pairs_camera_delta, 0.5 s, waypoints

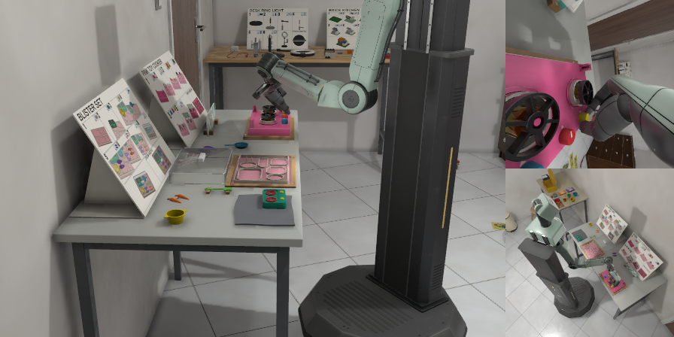R 118 -225 2162, 56 66 51, -41 -32 86, 8, tips 21 35 148, 23 71 150, 8 54 75, -13 51 67. Base. Camera 601, -1 -94 -35

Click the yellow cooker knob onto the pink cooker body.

position x=+1 y=+12 z=+5 rotation rx=-0.2 ry=+0.0 rz=+0.0 grip=-8 thumb thumb_x=+0 thumb_y=+23 thumb_z=-7 index index_x=+3 index_y=-22 index_z=-9 middle middle_x=+0 middle_y=+0 middle_z=+1 ring ring_x=+0 ring_y=+0 ring_z=+0 | base forward=+0 left=+0 turn_left=+0.0
